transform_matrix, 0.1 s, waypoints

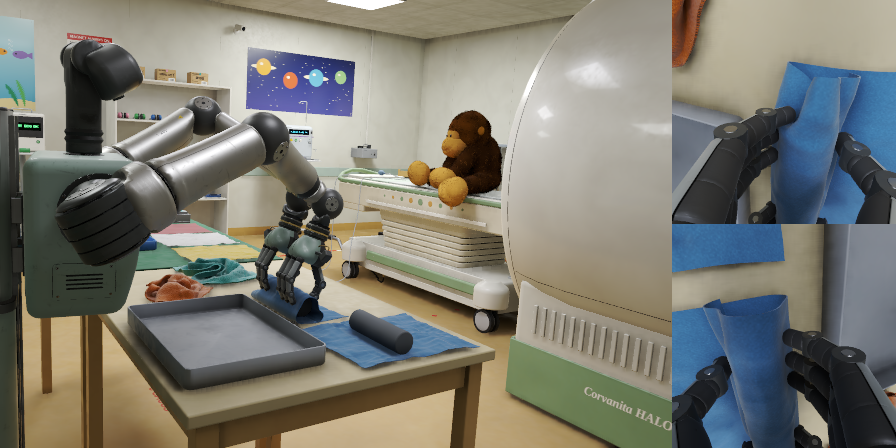R 509 89 856, -35 -4 -93, -93 -12 36, 48, tips 0 -57 144, 23 8 148, 0 9 148, -23 9 148. L 492 220 855, -35 -5 -93, 93 11 -36, 49, tips 0 56 144, 23 1 146, 0 -12 148, -23 -11 148. Base. Camera 14 -1173 1233, 42 89 -15, 91 -42 5
right matrix: 0.127 -0.926 -0.355 0.509 -0.992 -0.120 -0.042 0.089 -0.004 0.357 -0.934 0.856; gripper: 0.048; thumb: 0.000 -0.057 0.144; index: 0.023 0.008 0.148; middle: 0.000 0.009 0.148; ring: -0.023 0.009 0.148
left matrix: -0.121 0.928 -0.353 0.492 0.993 0.113 -0.045 0.220 -0.002 -0.356 -0.934 0.855; gripper: 0.049; thumb: 0.000 0.056 0.144; index: 0.023 0.001 0.146; middle: 0.000 -0.012 0.148; ring: -0.023 -0.011 0.148
base: 0.000 0.000 0.000

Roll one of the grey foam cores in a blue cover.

right matrix: 0.112 -0.930 -0.350 0.514 -0.993 -0.119 0.000 0.090 -0.042 0.348 -0.937 0.853; gripper: 0.033; thumb: 0.000 -0.046 0.145; index: 0.023 0.003 0.147; middle: 0.000 0.004 0.147; ring: -0.023 0.004 0.146
left matrix: -0.140 0.929 -0.342 0.497 0.989 0.118 -0.086 0.221 -0.039 -0.350 -0.936 0.852; gripper: 0.035; thumb: 0.000 0.045 0.145; middle: 0.000 -0.005 0.146; ring: -0.023 -0.006 0.146
